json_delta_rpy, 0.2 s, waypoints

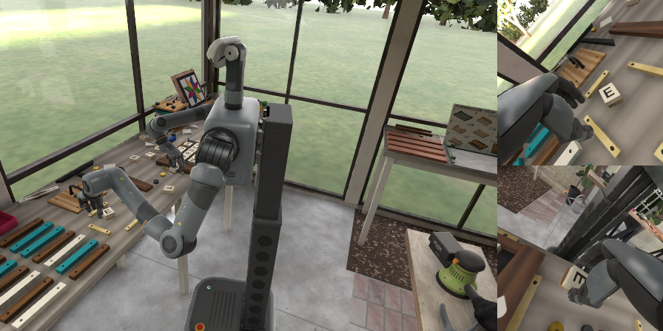R 348 -273 925, 0 -2 -100, -89 46 -1, 35, tips 17 21 123, 26 72 124, 6 72 124, -13 40 62. L 551 121 934, 0 0 -100, -81 59 0, 45, tips 17 -16 124, 26 -77 125, 6 -78 125, -13 -40 67. Base. Camera -53 1026 1744, 3 -86 -51, -99 -8 8

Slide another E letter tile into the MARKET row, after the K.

{"right": {"position": {"x": -14.2, "y": -43.3, "z": 6.2}, "rotation": {"roll": -0.1, "pitch": 0.1, "yaw": -9.4}, "grip": 0.21, "thumb": {"thumb_x": 1.8, "thumb_y": 18.9, "thumb_z": -4.6}, "index": {"index_x": -1.0, "index_y": -9.9, "index_z": -2.0}, "middle": {"middle_x": 0.0, "middle_y": -10.1, "middle_z": -2.9}, "ring": {"ring_x": 0.0, "ring_y": 0.0, "ring_z": -1.6}}, "left": {"position": {"x": -0.4, "y": -0.6, "z": 0.4}, "rotation": {"roll": 0.1, "pitch": 0.0, "yaw": 0.0}, "grip": 0.47, "thumb": {"thumb_x": -0.1, "thumb_y": 0.6, "thumb_z": 0.0}, "index": {"index_x": -0.1, "index_y": -0.1, "index_z": 0.0}, "middle": {"middle_x": 0.0, "middle_y": 0.6, "middle_z": -0.1}, "ring": {"ring_x": 0.0, "ring_y": 0.0, "ring_z": 0.1}}}
